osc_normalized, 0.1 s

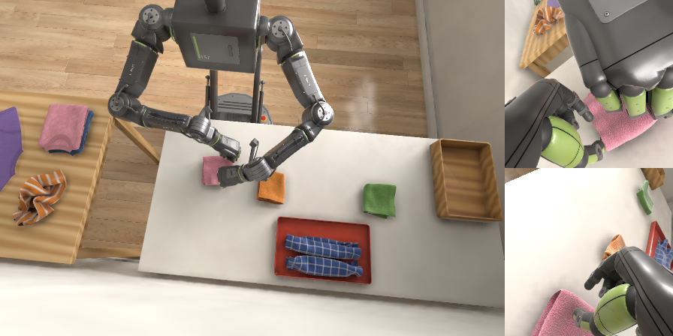R 422 73 69, 23 -6 -97, -8 99 -8, 16, tips 16 25 124, 15 68 125, 6 43 73, -10 40 66, -21 39 59. L 512 80 69, 0 -7 -100, -7 99 -7, 16, tips 15 -24 124, 16 -68 125, 6 -43 74, -10 -41 66, -21 -39 59. Base. Camera 782 202 1125, -29 -3 -96, -11 99 0

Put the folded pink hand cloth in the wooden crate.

[-0.002, 0.016, -0.025, -0.073, 0.000, 0.013, 0.75, 0.000, 0.022, -0.003, 0.004, -0.022, -0.004, 0.000, 0.000, 0.000, 0.000, 0.000, 0.000, 0.000, 0.000, 0.000, -0.002, 0.021, -0.024, -0.067, -0.001, 0.010, 0.69, 0.000, -0.008, -0.003, 0.001, 0.015, -0.002, 0.000, 0.000, 0.000, 0.000, 0.000, 0.000, 0.000, 0.000, 0.000, 0.000, 0.000, 0.000]
